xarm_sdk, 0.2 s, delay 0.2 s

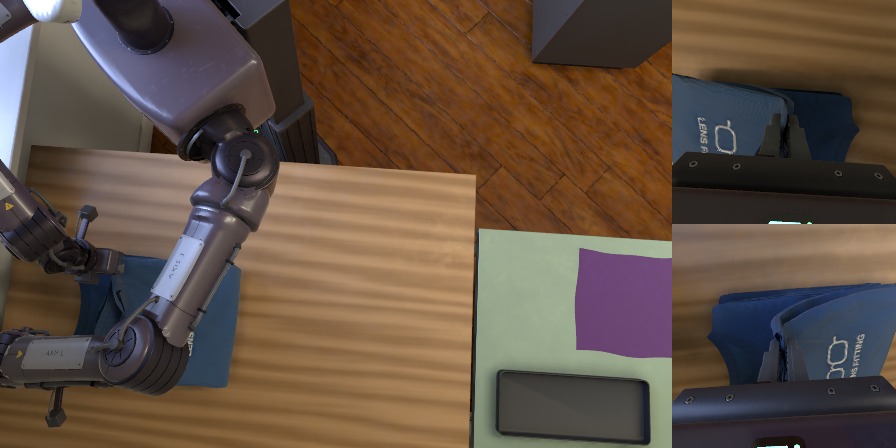R 416 108 971, -2 14 -99, -71 70 11, 7. L 567 266 965, 2 18 -98, 71 -69 -11, 7. Base. Camera 97 460 2074, -10 -10 -99, -76 64 1
right.set_servo_cartesian([416.4, 108.4, 971.4, 173.4, 4.7, -135.1])
right.set_gripper_position(53)
left.set_servo_cartesian([566.8, 265.6, 964.6, -173.7, -8.3, 44.9])
left.set_gripper_position(56)
base.move(0.0, 0.0, 0.0)

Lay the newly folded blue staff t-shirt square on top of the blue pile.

right.set_servo_cartesian([429.7, 95.3, 949.6, 171.1, 5.1, -135.2])
right.set_gripper_position(2)
left.set_servo_cartesian([580.1, 252.4, 942.9, -171.2, -10.6, 44.1])
left.set_gripper_position(3)
